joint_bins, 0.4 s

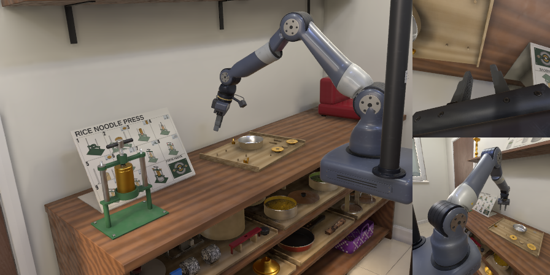R joints -11 52 66 6 45 -26, 667 135 161, 28 13 -95, -54 84 -5, 36. Torso joints 573. Base. Camera -470 1232 597, 71 -64 -29, -68 -73 -7

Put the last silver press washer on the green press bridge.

163 142 100 124 148 142 83 128 128 128 128
